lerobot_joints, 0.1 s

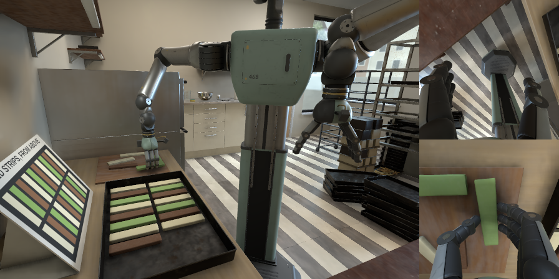R joints 78 123 -132 116 -40 -14 31, 85 -547 41, 0 1 -100, 73 69 1, 30, tips 0 -25 145, 23 22 147, 0 23 147, -23 23 147. L joints 126 38 -124 139 -62 10 -84, 360 173 276, 0 0 -100, 0 -100 0, 126, tips 0 76 145, 23 -74 147, 0 -74 147, -23 -74 147. Torso joints 838. Base. Camera 1014 14 472, -93 -25 -27, -27 96 2
{"right_j1.pos": 78.2, "right_j2.pos": 122.8, "right_j3.pos": -131.6, "right_j4.pos": 116.4, "right_j5.pos": -39.7, "right_j6.pos": -13.7, "right_j7.pos": 30.9, "right_grip.pos": 24, "right_thumb_x.pos": 0.0, "right_thumb_y.pos": -24.7, "right_thumb_z.pos": 144.8, "right_index_x.pos": 23.0, "right_index_y.pos": 22.4, "right_index_z.pos": 147.0, "right_middle_x.pos": 0.0, "right_middle_y.pos": 23.0, "right_middle_z.pos": 146.6, "right_ring_x.pos": -23.0, "right_ring_y.pos": 23.2, "right_ring_z.pos": 146.6, "left_j1.pos": 125.8, "left_j2.pos": 37.8, "left_j3.pos": -124.5, "left_j4.pos": 139.4, "left_j5.pos": -62.4, "left_j6.pos": 10.3, "left_j7.pos": -84.4, "left_grip.pos": 100, "left_thumb_x.pos": 0.0, "left_thumb_y.pos": 75.7, "left_thumb_z.pos": 144.9, "left_index_x.pos": 23.0, "left_index_y.pos": -74.0, "left_index_z.pos": 146.6, "left_middle_x.pos": 0.0, "left_middle_y.pos": -74.0, "left_middle_z.pos": 146.6, "left_ring_x.pos": -23.0, "left_ring_y.pos": -74.0, "left_ring_z.pos": 146.6, "t1.pos": 838.1, "forward.pos": 0.0, "left.pos": 0.0, "turn_left.pos": 0.0}

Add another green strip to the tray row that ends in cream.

{"right_j1.pos": 77.5, "right_j2.pos": 122.4, "right_j3.pos": -125.6, "right_j4.pos": 122.8, "right_j5.pos": -46.7, "right_j6.pos": -17.1, "right_j7.pos": 38.6, "right_grip.pos": 11, "right_thumb_x.pos": 0.0, "right_thumb_y.pos": -20.8, "right_thumb_z.pos": 143.8, "right_index_x.pos": 23.0, "right_index_y.pos": 20.2, "right_index_z.pos": 146.7, "right_middle_x.pos": 0.0, "right_middle_y.pos": 20.1, "right_middle_z.pos": 145.7, "right_ring_x.pos": -23.0, "right_ring_y.pos": 20.3, "right_ring_z.pos": 145.6, "left_j1.pos": 126.0, "left_j2.pos": 37.9, "left_j3.pos": -124.4, "left_j4.pos": 139.4, "left_j5.pos": -62.4, "left_j6.pos": 10.5, "left_j7.pos": -84.6, "left_grip.pos": 100, "left_thumb_x.pos": 0.0, "left_thumb_y.pos": 75.7, "left_thumb_z.pos": 144.9, "left_index_x.pos": 23.0, "left_index_y.pos": -74.0, "left_index_z.pos": 146.6, "left_middle_x.pos": 0.0, "left_middle_y.pos": -74.0, "left_middle_z.pos": 146.6, "left_ring_x.pos": -23.0, "left_ring_y.pos": -74.0, "left_ring_z.pos": 146.6, "t1.pos": 836.8, "forward.pos": 0.1, "left.pos": 0.0, "turn_left.pos": 0.0}
